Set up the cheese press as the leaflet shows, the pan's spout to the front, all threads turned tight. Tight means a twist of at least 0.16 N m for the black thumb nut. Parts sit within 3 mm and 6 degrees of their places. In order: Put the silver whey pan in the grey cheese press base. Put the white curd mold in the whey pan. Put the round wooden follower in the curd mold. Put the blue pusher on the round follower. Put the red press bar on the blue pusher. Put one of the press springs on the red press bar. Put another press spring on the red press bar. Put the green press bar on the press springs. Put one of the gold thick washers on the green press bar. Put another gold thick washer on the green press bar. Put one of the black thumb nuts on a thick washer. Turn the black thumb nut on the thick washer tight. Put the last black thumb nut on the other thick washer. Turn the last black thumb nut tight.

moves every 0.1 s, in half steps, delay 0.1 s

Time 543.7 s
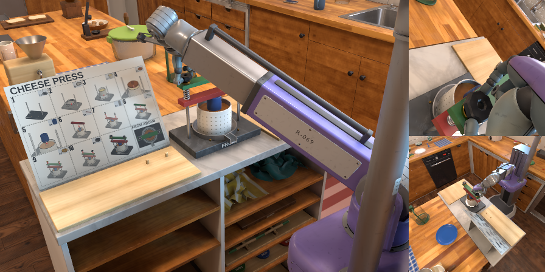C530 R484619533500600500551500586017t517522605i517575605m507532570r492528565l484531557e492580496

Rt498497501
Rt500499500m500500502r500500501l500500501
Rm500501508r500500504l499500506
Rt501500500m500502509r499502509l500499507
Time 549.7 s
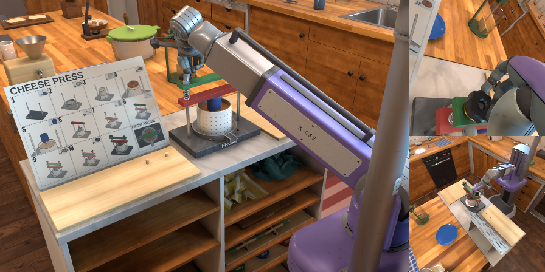C530 R483619533500600500495500600026t516517607i516579606m507536587r492531578l482533570e506581493

R500498502500388500500t500502499i500499499
R502498502500382502500t500500499
R502498502500382502500i500499500
R502498502498382502500t500499500
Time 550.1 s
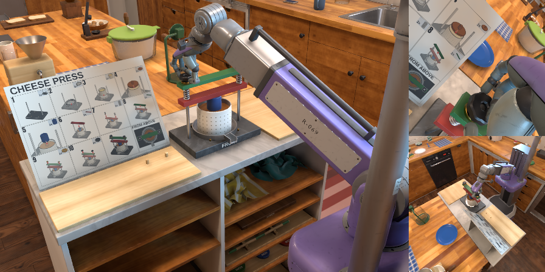C530 R483619534501600500430501572023t516519606i516578605m507536587r492531578l482532570e519581500

R502496504498380502500
R502496504498394502500
R502498502498432504500
hold
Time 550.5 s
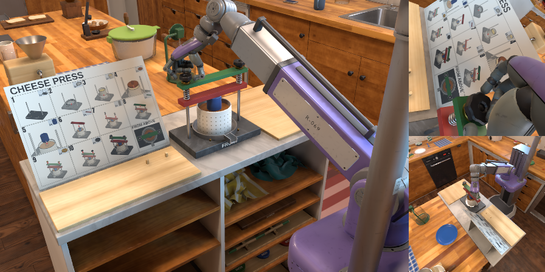C530 R483619534501600500400501506024t516518606i516578605m507536587r492531578l482532570e525580517

hold
R504498500500500500500
Rt500501500i500499500
Rt501504498i501496500
R504498502i501495500
R506498501t501504498i501495500
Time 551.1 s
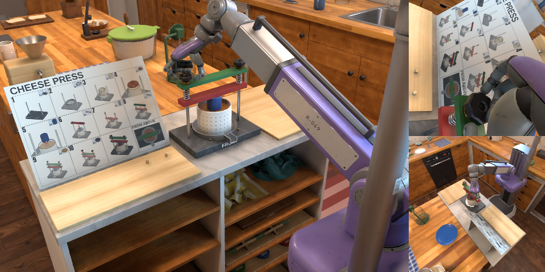C530 R483619534500600500400500501022t516519606i517576605m507536587r492531578l482532570e525580520

Rt499499501i500495500
Rt500502500i500498499l501500500
Rt500505499i501495498m500498496r500499497l501499497
Rt500509498i501492497r500499496l502499496
Rm500498496r500499496
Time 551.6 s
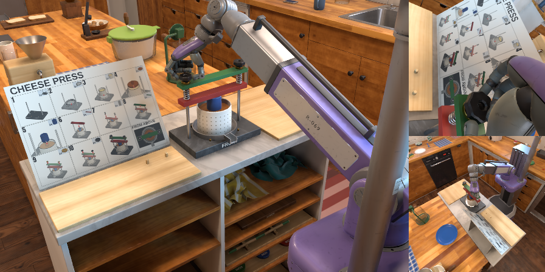C530 R483619534500600500400500501018t517522605i517573605m507536586r492531577l482532570e525580520

Rt501508497i501491497m500498496r500499496l502500496
Rt501513495i502486494m500498496r500499496l501499496
Rt502518493i504481491m500499496r500499496l501499496
R504498500500510500500m500499496r500499496l501499496
R504496500500526500500t501518493i503481491m500499496r500499496l501500497
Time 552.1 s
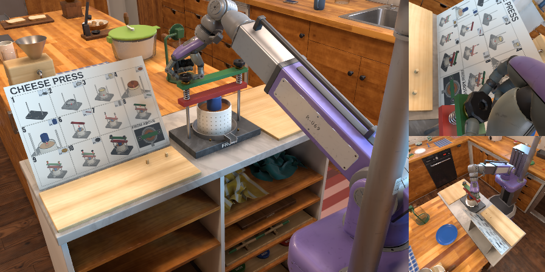C530 R483619534500600500400500501014t517524604i517572605m507533579r492529572l483530563e525580520

R504496500500528500500t501515495i502484493m500499496r500499496l501500497
Rt501510497i501489496m500499496r500499496l500500497
Rt500508498i501491497m500499496r500500496
Rt501508497i501490496m500500497
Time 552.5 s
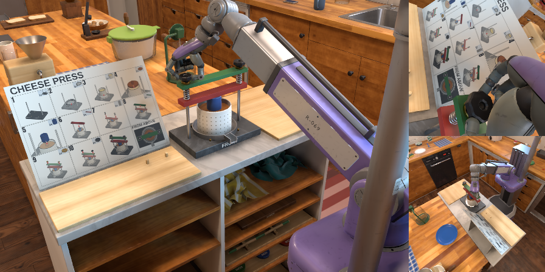C530 R483619534500600500401500515013t517524605i518572605m507532574r492528567l484530559e526580517

Rt501510497i501489496m500501498r500500497l500501499
Rt501512496i502487495m500501498r499501498
Rt501514495i502485493
R502498500500504500500t501517494i503482492r499501498
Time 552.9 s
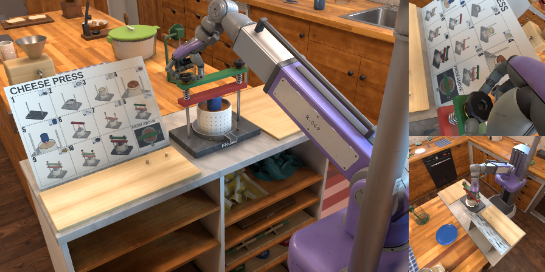C530 R483619534500600500401500515014t517523605i517572605m507532571r492528564l483531557e526580517

R504498500500518500500t501518493i503481491
R504496502500528500500
R504496502500522500500r500500499
Rt501518493
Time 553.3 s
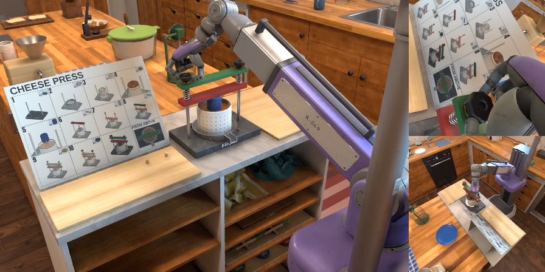C530 R483619534500600500403500524014t517524605i517572605m507532570r492529564l483531556e526581514

R504498502
hold
hold
R504498502500516500500
R504498502500530500500
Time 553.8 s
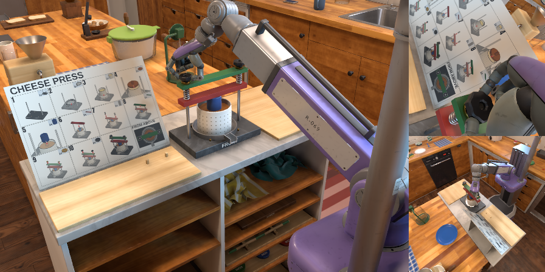C530 R483619534500600500404500528013t517524605i517572605m507532570r492529564l483531556e526581513

R504496502500526500500
hold
hold
hold
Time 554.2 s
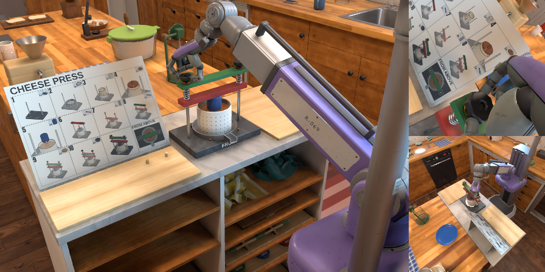C530 R483619534500600500409500541014t518524605i517572605m507532570r492529564l483531556e525581510

R504498502500516500500
R504498502500528500500
R504498502500526500500
hold
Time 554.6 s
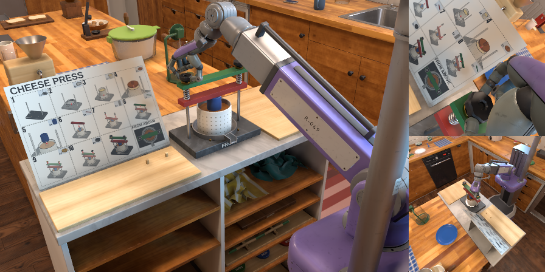C530 R483619534500600500413500549013t518524605i517572605m507532570r492529564l483531556e525581508

hold
hold
R506496501500516500500
R506496501498528500500
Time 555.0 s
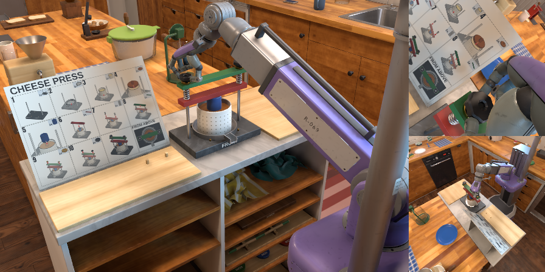C530 R483619534500600500416500554014t518524605i517572605m507532570r492529564l483531556e524581506

R506496501500526502500
hold
hold
hold
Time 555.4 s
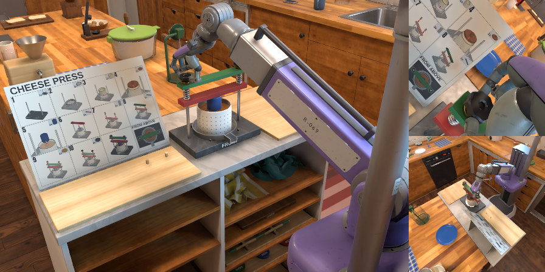C530 R483619534500600500424500565014t518524605i517572605m507532570r492529564l483531556e523581503

R504498502498514500500
R506498501498524500500
R506496501500522500500
hold
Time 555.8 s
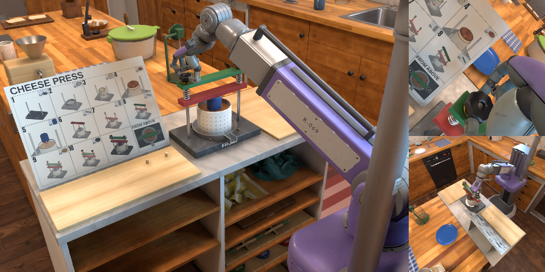C530 R484619534500600500429500570014t517524605i517572605m507532570r492529564l483531556e522581502

R504496500
hold
hold
R504498500498514500500
R504498500498524500500
